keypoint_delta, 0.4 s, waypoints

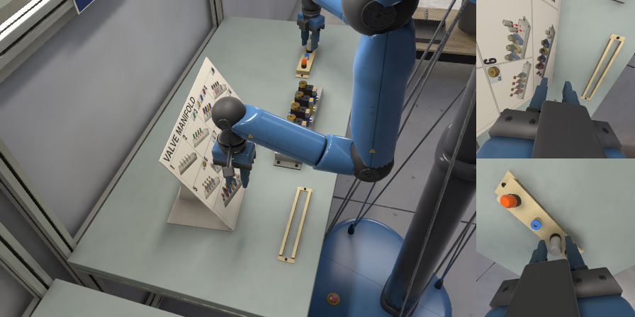R 198 896 1408, 0 100 0, -65 0 76, 38. L -73 812 678, -1 100 0, 96 1 -28, 33. Base. Camera 953, -6 73 68, 100 9 0

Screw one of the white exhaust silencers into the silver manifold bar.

R500499500475500529524500471 L500500500500500500500500500 B500500500
